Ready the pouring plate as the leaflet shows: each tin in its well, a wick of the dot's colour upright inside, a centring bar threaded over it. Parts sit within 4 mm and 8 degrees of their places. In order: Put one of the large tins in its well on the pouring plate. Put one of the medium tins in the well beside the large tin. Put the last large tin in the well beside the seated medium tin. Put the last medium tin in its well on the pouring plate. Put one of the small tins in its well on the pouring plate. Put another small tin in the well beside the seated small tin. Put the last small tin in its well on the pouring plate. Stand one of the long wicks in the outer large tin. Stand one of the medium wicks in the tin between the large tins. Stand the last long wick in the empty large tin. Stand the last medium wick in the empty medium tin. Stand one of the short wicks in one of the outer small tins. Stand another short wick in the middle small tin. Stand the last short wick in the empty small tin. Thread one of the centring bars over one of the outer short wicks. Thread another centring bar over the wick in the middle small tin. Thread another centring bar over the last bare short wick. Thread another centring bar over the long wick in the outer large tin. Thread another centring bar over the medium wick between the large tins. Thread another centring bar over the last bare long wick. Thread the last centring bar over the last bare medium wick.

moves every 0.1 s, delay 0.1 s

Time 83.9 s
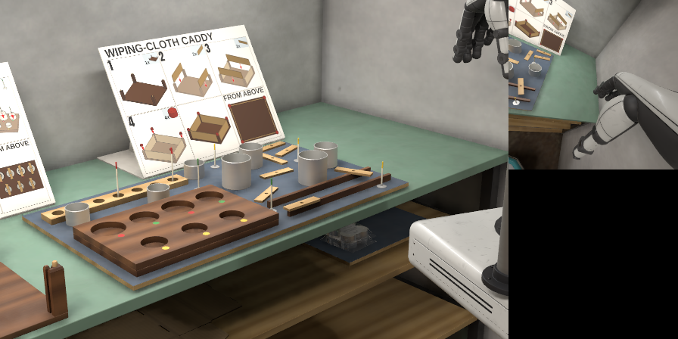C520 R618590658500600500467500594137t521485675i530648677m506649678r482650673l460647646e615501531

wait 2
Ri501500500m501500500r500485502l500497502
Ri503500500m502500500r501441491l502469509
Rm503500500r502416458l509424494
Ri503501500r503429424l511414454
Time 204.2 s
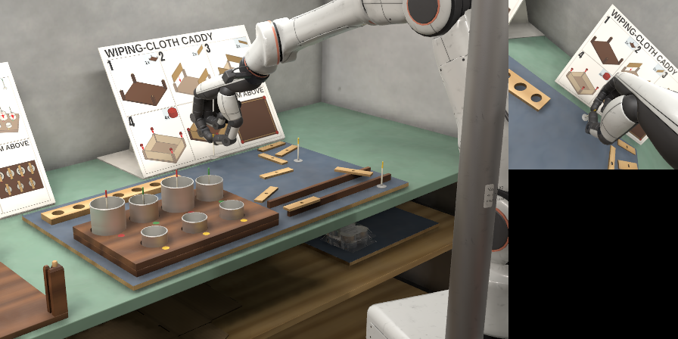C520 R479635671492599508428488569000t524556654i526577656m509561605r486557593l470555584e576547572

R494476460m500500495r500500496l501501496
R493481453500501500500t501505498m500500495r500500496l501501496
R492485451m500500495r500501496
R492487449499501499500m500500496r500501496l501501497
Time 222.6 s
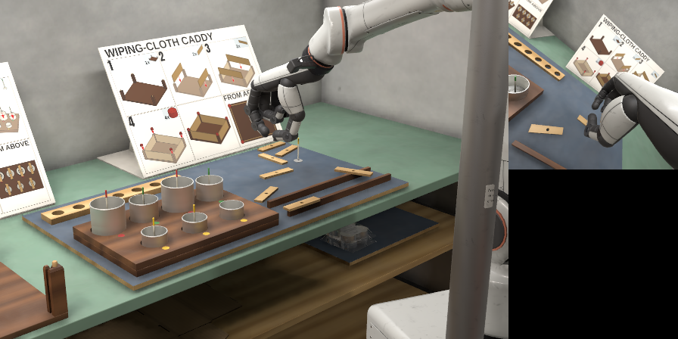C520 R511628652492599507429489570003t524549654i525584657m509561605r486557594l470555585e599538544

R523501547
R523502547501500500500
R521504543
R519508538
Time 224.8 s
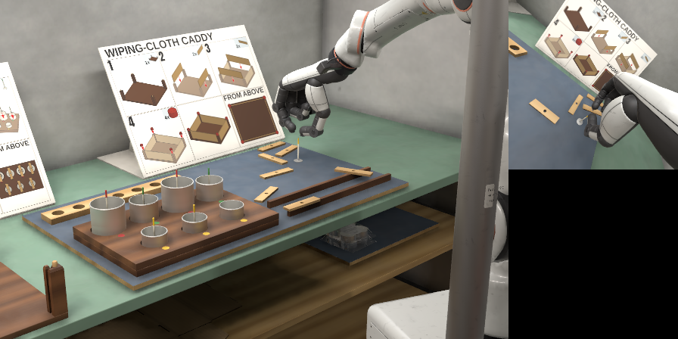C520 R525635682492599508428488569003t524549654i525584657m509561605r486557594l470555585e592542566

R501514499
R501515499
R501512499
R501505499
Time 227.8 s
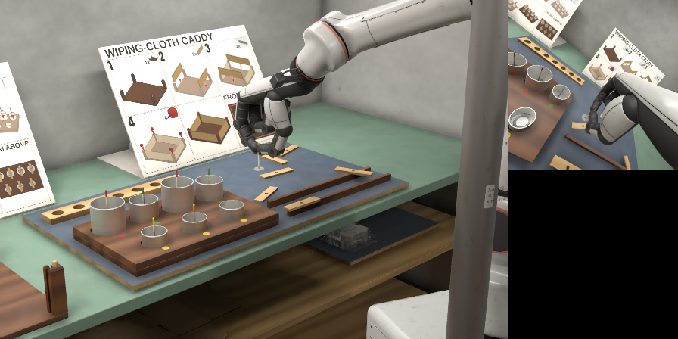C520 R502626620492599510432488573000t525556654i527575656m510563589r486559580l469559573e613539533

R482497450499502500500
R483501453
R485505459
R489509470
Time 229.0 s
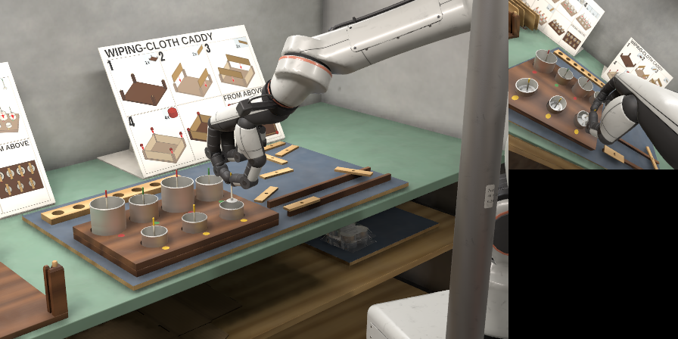C520 R491630590492599509434488575000t525556654i527575656m510564589r486561580l469559572e617539537

R501500501
hold
R501500501
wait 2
R501503501
R501507501
R501510501
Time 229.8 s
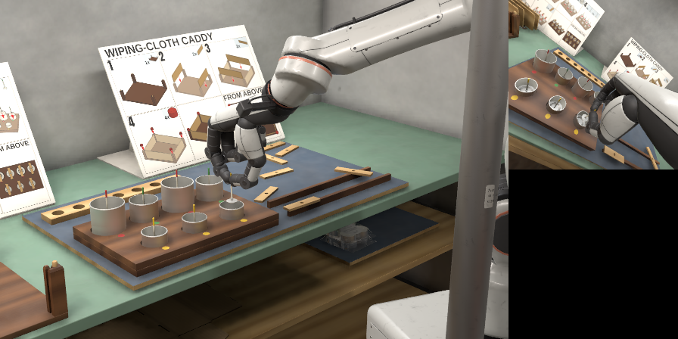C520 R491630590492599509434488575000t525556654i527575656m510564589r486561580l469559572e616539537

R501511501
R501514500
R501515500
R501512500
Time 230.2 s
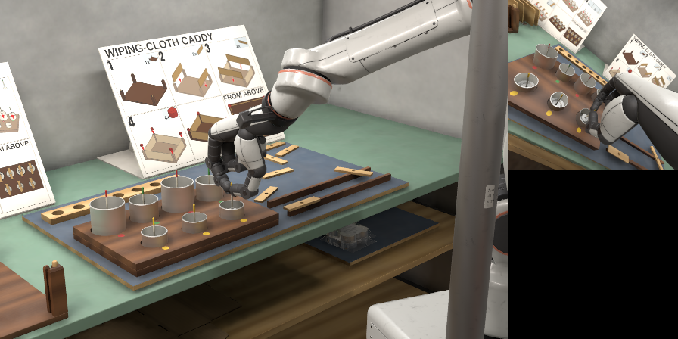C520 R491636590493599509434489575000t525556654i527575656m510564589r486561580l469559572e614539538

R501506501
R500501501
R501500500
hold
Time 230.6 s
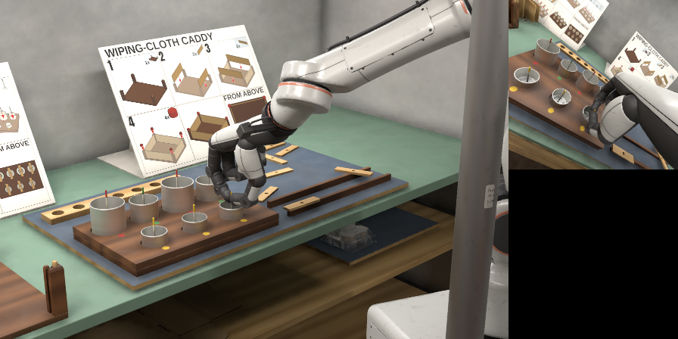C520 R491639591492599509434489575000t525556654i527575656m510564589r486561580l469559572e613539538

hold
R501499500500499500500t501504498i500496498
R501499500500497500500t500501500i500499500
Rt500499500i500501500
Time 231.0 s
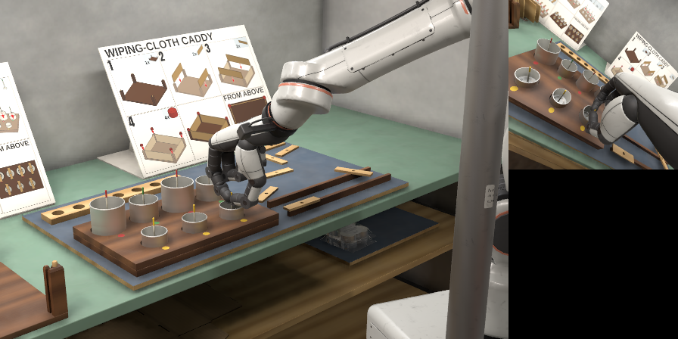C520 R491639590492599509434488574000t525556654i526575656m510564589r486561580l469559572e613539538

Rt500499500i500501500
Rt500498499i500502499
Rt500497500i500502500
Rt500494500i499507499m500499503r500499502l500499502
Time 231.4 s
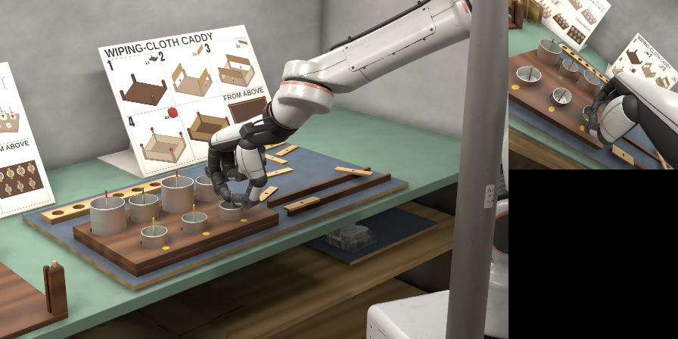C520 R491639591492599509432489573000t524554654i526577657m510564589r486561580l469559572e613539538

Ri499507500m500499508r500500505
R500495500t500498500i499505500m499499508r500498505l501497507
R501489500500501500500m499500509r500495506l501499504
R501481500m500500503r500496506l501498507
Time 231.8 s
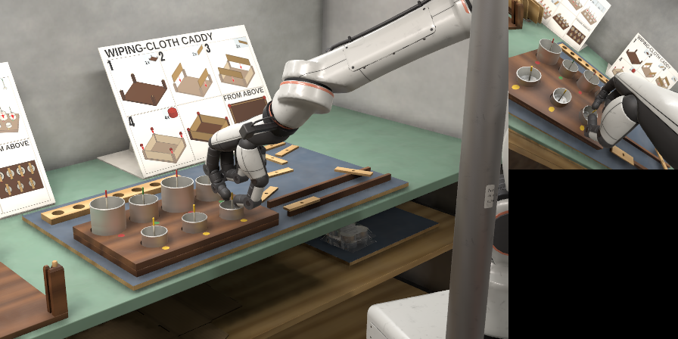C520 R491639590492599509432489573004t524549654i525584656m509563595r486560584l469558575e614539538

R501477500500502500500m500500503r500498505l501499506
R501481500m500500503
R501487501r500500503
R501493501m500500503l500500501
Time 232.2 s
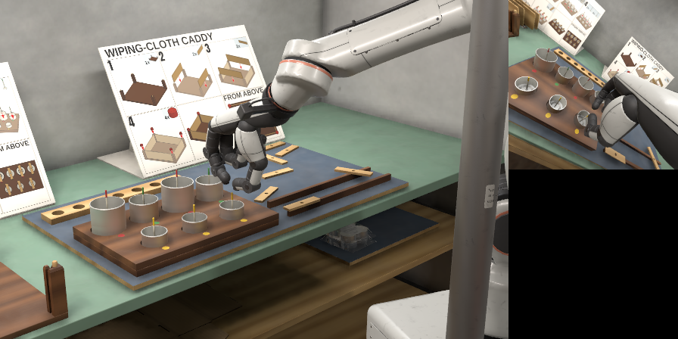C520 R491631590492599509434488574003t524550654i525585656m509562600r486556591l470556583e617539537

Rm500500503r500501502
R500499500m500500503r500501502
Rm500500503
hold
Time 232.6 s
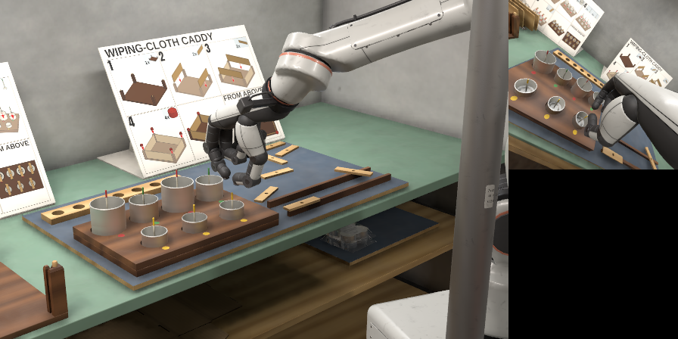C520 R491629590492599509434489574003t524550654i525585656m509562604r486557593l469556584e617539537

hold
Rt500498502i499502503
Rt500489511i497515514
Rt499466522i495538522
Rt498448520i495553516
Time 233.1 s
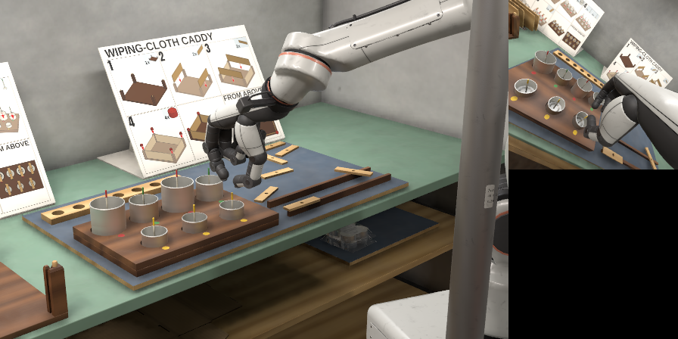C520 R491629590493599509434489574014t524543661i523594667m509562606r486557594l469556584e617539537

Rt500452510i499544504
Rt499470500i502523498
Rt498486497i502509498
Rt498494498
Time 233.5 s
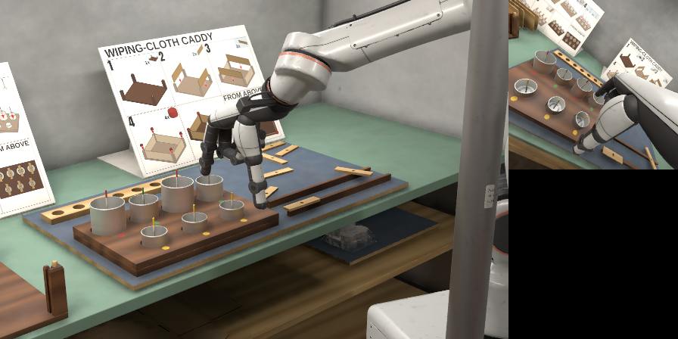C520 R491629590493599509434489574095t523489677i521647677m509562606r486557594l469556584e617539537

hold
R501496502t500508501i500495502
R502488504t500515502i500489502
R504484513t500516501i500489502
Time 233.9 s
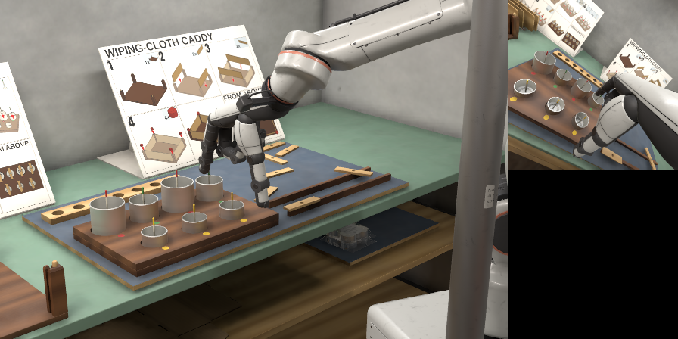C520 R491628591492599509434489574093t522489676i521645677m509562606r486557594l469556584e617539537

R507485528t500512500i500491500
R509491540499500499500t500510500i500497498
R510498545499500499500t500512500
R510503547499500499500t500512500i500496499
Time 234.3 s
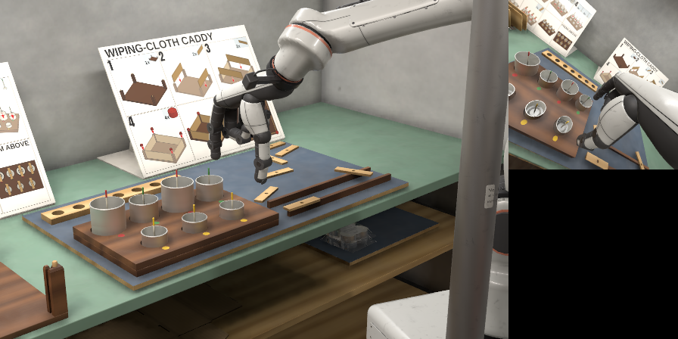C520 R494623604493600507434490574069t522506677i522631679m509562606r486557594l469556584e616539535

R510505546499500499500t500510500i500490500
R511505547500501499500t500502500i500489500
R511506547500501499500t500502500i500490500
R511507547500500499500t499500500i500501500
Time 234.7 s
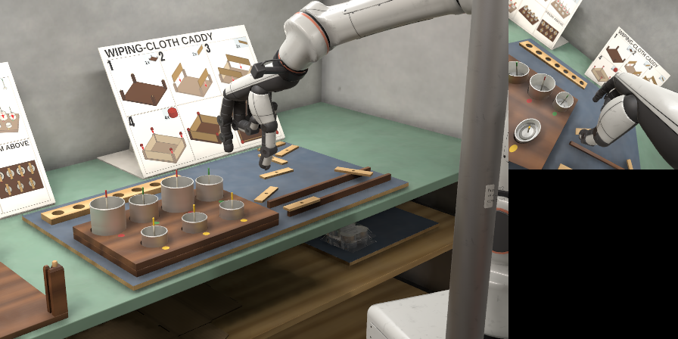C520 R498625624495600505434493575054t522516677i522620678m509562606r486557594l469556584e607538537

R511507547500500499500t500506500i500498500m500500498r500500498l501500499
R511506546500500499500t500501500i500496500m499500500r499500500l501500500
R511506547i500497500
R511507546500500499500t500499500i500501500m500500501r500500501l500500501
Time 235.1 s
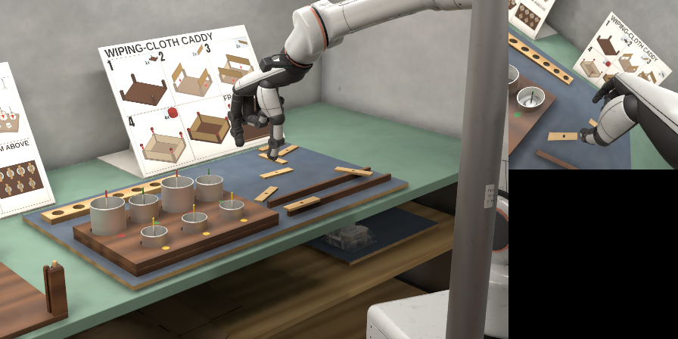C520 R502628644497600503433496574049t522519677i522616678m509562605r486557593l470556584e598538545

R511507546t500504500i500498500m500500499r500500499l500500499
R510507546500500499500t500500499i500498500m501500500r500501500l500500501
R510507546500501499500t500502500l501500500
R510509545500501499500t500497500m500500501r500500501
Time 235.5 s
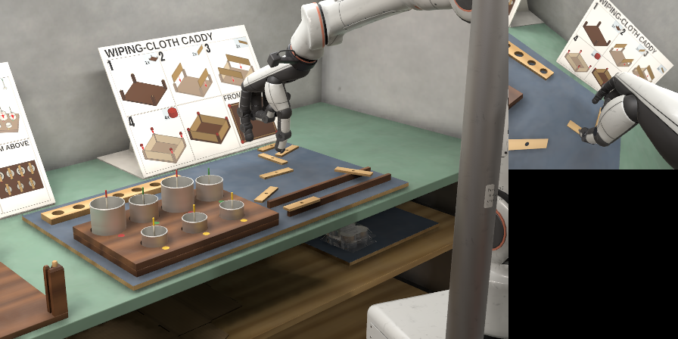C520 R507631664499600501433499574047t522520676i522615679m509562605r486557593l470556584e590540558

R510512541500500499500t500498500
R508514533
R505514521
R503511510
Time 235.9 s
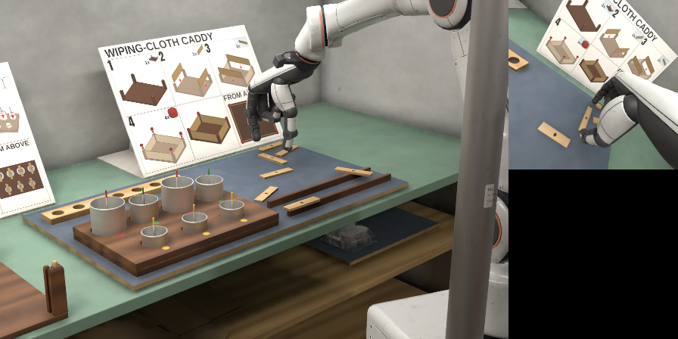C520 R511637681500600499433501574049t522518676i522615679m509562606r486557594l470556584e585545572

R501507502
R501503499
R501501499
hold
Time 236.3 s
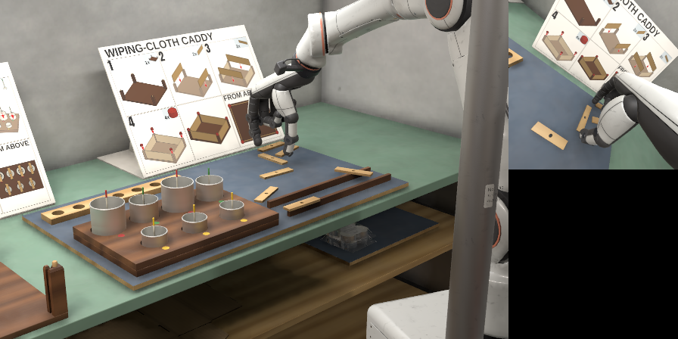C520 R511640683500600500433500574049t522518676i522615679m509562606r486557594l470556584e584546574

hold
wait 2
R500498498
hold
hold
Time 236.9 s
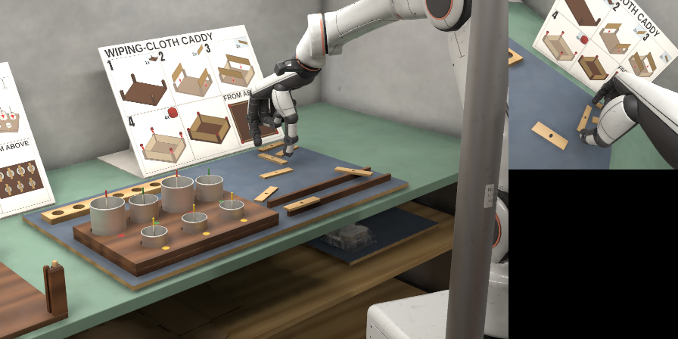C520 R511640682500600501433500574049t522518676i522615679m509562606r486557594l470556584e584546574

hold
R501504499
R501508499
R501510499
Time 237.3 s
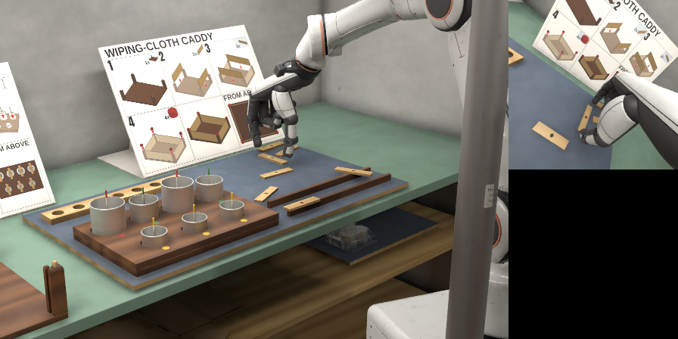C520 R511642682500600500433500574049t522518676i522615679m509562606r486557594l470556584e584546574

R501508500
R501505499
hold
hold
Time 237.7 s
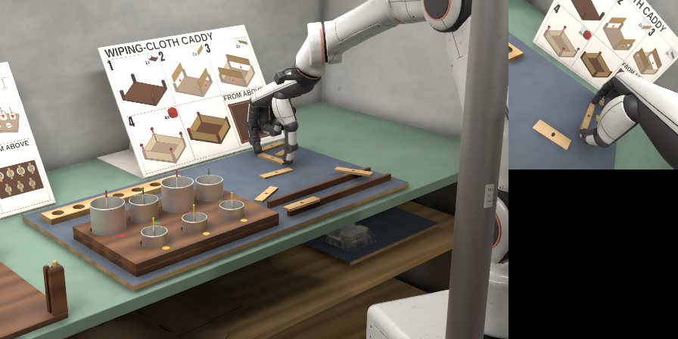C520 R511645682500600500433500574049t522518676i522615679m509562606r486557594l470556584e584546575

Rt500503500i500498499
Rt500506500i500495499
Ri500495500
Rt500504500i500495500
Rt500504500i500495500
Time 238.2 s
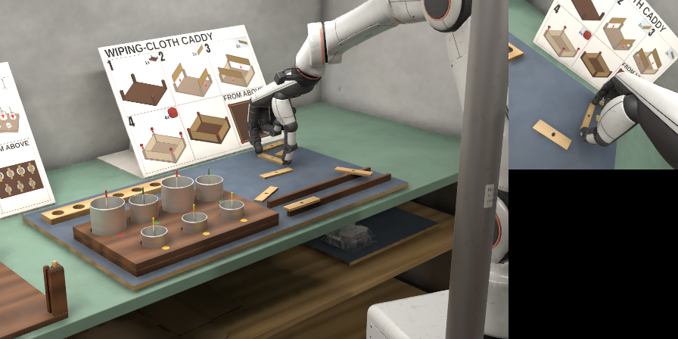C520 R511645682500600501433500574043t522523676i522611678m509562606r486557594l470556584e584546575

Ri500495500
Rt500504500i500496500
Rt500504500i500496500
Rt500505500i500495500
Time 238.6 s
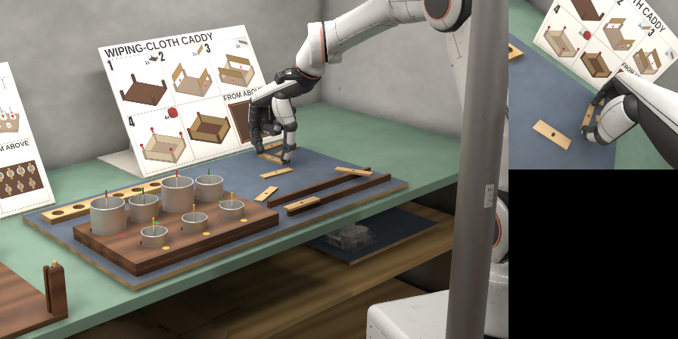C520 R511645682500600501433500574037t522526677i522606678m509562606r486557594l470556584e584546575

Rt500505500
Rt500504500i500501500
Rt500503499i500497499m500500499r500500499
Rt500506499i500493499m500500495r500500496l500500497
Rl501500496
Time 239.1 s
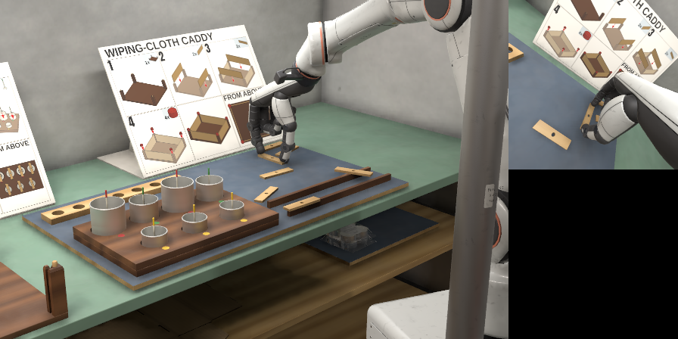C520 R511645682500600501433500574033t521529677i522605678m509562605r486557594l470556584e584546575

Rm500500495r500500496
Rm500500496r500500496l501501496
Rm500500496r500500496
Rm500500496r500501496l500501497
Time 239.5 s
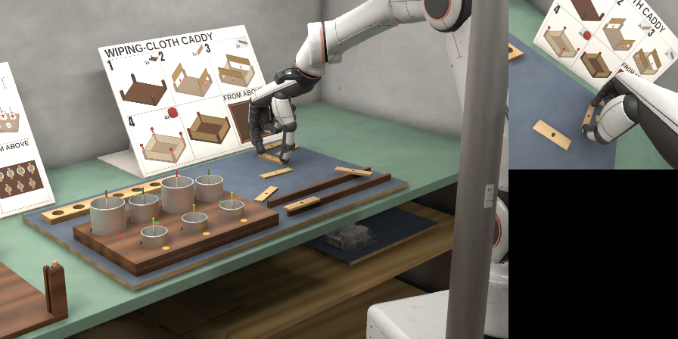C520 R511645682500600501433499574033t521529677i521605678m509562598r486557588l470556579e584546575

Rm500500496r500501496l500501497
Rm500500496l500501497
R501496500m500501497r500501497
R501490499
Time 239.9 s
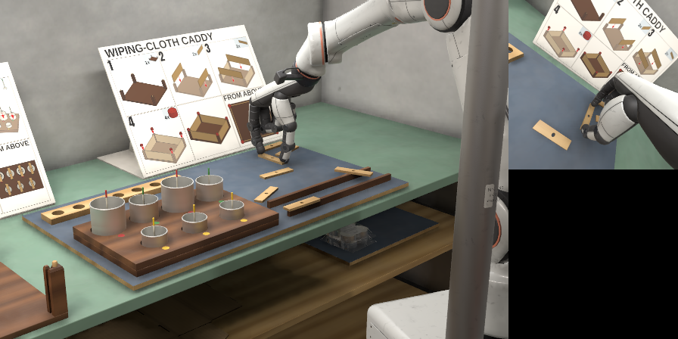C520 R511644682500600501433500574033t521529677i521605678m509562593r486557584l470558575e584546575

R499481495m500501499r499502498l500501499
R495474487
R489473474
R485477461
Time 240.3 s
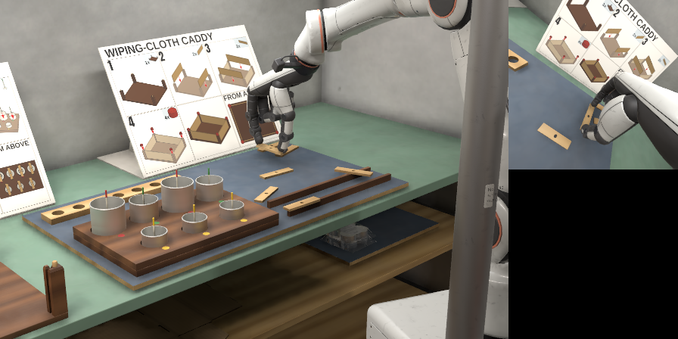C520 R509636679500600501433499574034t521529677i521605678m509563592r486559582l469559574e585545571

R481481452
R480485450499501500500
R480489449
R480490451
